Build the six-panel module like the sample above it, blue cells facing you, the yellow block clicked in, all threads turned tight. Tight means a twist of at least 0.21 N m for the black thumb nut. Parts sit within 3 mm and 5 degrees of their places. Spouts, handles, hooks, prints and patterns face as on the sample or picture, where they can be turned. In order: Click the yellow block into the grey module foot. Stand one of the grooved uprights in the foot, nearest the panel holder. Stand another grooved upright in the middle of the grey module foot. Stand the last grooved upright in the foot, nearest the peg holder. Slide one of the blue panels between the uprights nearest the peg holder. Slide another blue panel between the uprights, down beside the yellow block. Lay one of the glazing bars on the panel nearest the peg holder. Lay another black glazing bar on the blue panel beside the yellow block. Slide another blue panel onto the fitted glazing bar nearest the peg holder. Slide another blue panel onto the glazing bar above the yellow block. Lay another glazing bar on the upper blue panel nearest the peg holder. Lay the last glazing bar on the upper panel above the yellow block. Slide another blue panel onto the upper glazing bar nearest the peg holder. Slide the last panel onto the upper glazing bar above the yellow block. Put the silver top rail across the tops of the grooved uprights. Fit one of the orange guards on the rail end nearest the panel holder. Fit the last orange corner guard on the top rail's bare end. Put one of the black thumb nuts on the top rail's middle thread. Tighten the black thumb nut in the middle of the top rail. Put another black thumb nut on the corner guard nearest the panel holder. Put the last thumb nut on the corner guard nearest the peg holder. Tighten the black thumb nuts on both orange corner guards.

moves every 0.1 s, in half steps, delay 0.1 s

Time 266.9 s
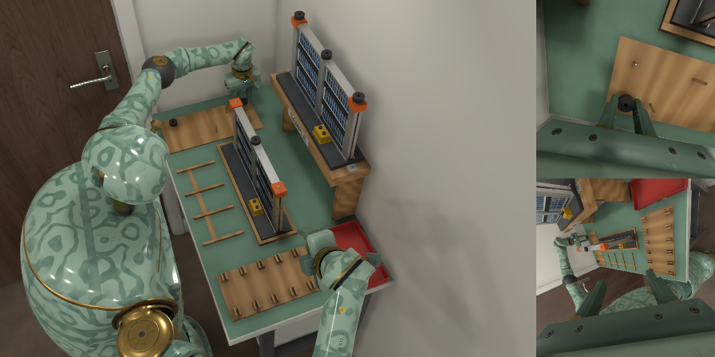C552 R520734388475571565526570434069e510721288 L479799571499600502408499461026e424729526

L500394496
L502398490
L506412473
L511430451
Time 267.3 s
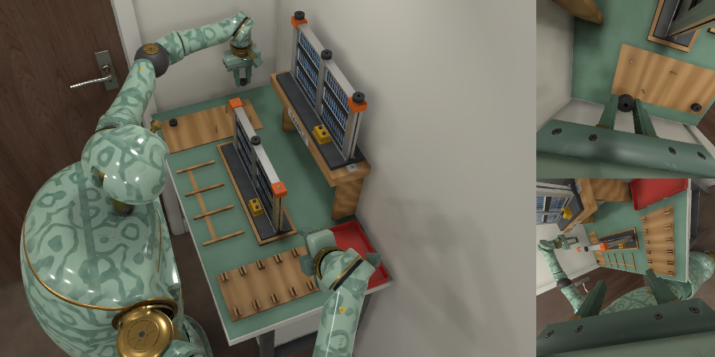C552 R520734388475571565526570434069e510721288 L480778569499600501408499460026e422720526

L516448427
L519460410
L521468401
L523472395
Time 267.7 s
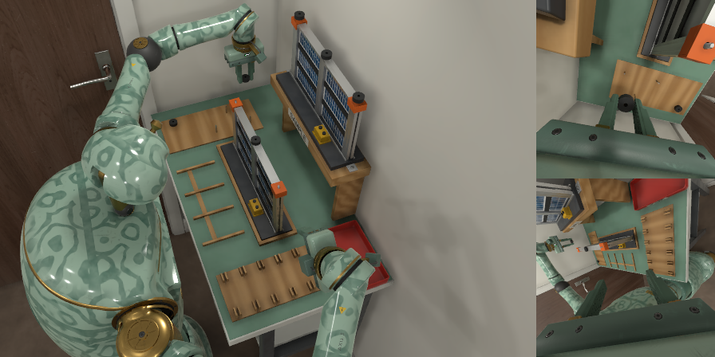C552 R520734388475571565526570434069e510721288 L483768556499600502408499460026e418718526

L523474395
L523472395
L523472395
L522472393
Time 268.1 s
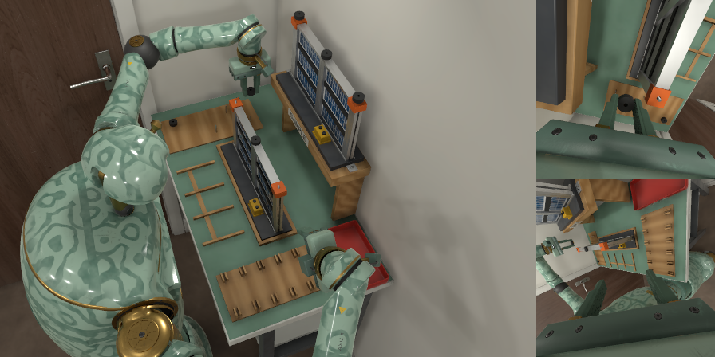C552 R520734388475571565526570434069e510721288 L489761532499600502408500460026e419715526

L523474395
L525474394
L523474395
L522472393
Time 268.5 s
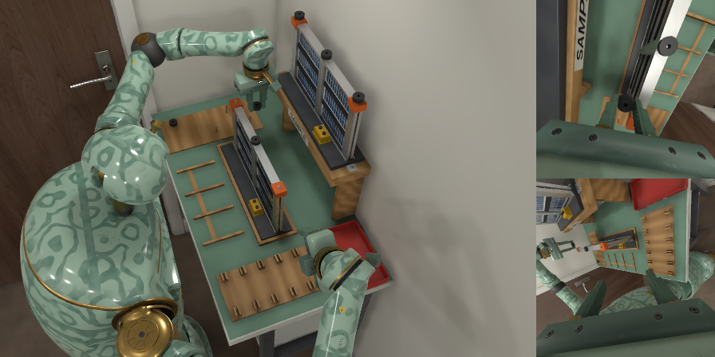C552 R520734388475571565526570434069e510721288 L494756511499600502408500460026e426712524

L523472395
L523474395
L524474397
L523472395
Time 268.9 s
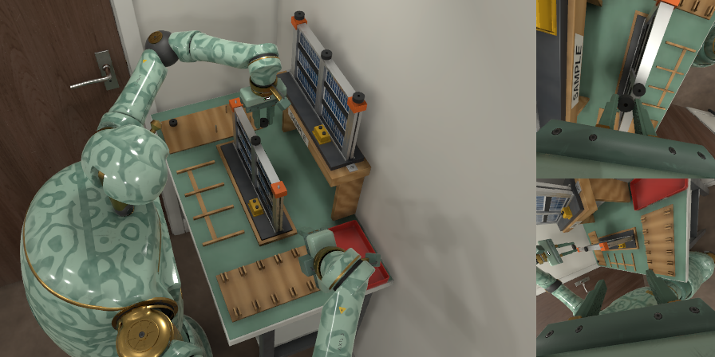C552 R520734388475571565526570434069e510721288 L499750489499600502408500460026e438707519

L522472398
L522474398
L523474400
L523474400
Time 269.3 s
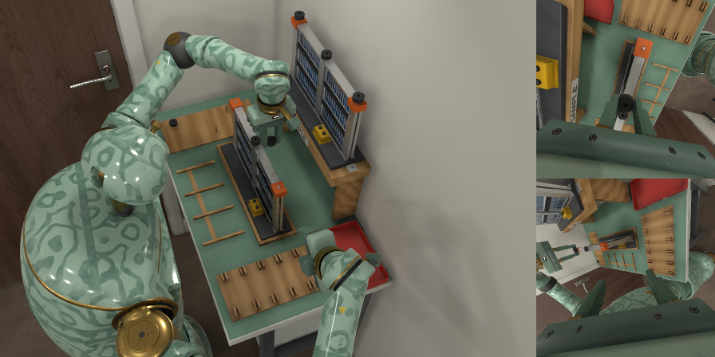C552 R520734388475571565526570434069e510721288 L504744467499600502408500460026e452703509

L518494413
L512526438
L506550469
L501554488
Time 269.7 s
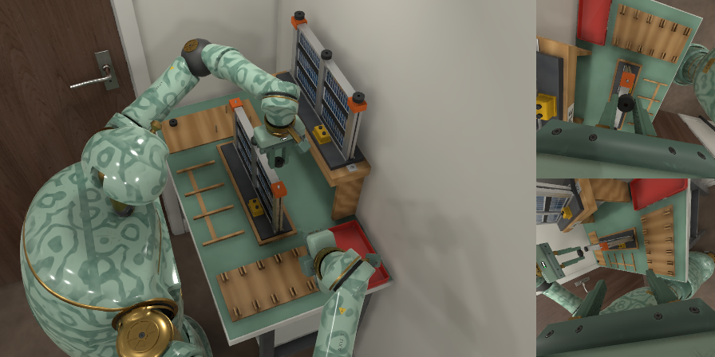C552 R520734388475571565526570434069e510721288 L508744452499600502408500460026e460703503

L499538498
L498516501
L498504501
hold
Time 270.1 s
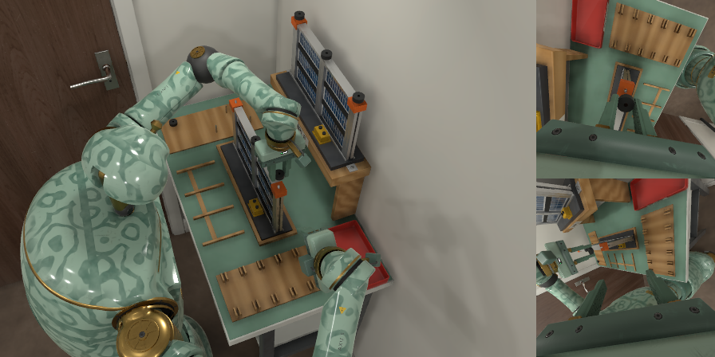C552 R520734388475571565526570434069e510721288 L508753450500600501408500460026e461708503

hold
L500498500
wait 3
L498508501
L498518501
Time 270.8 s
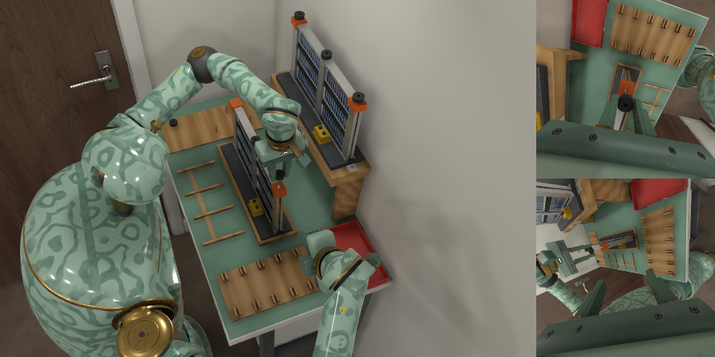C552 R520734388475571565526570434069e510721288 L508753450500600501408500460026e461708503

L500532500
L499540498
L497536499
L498524501
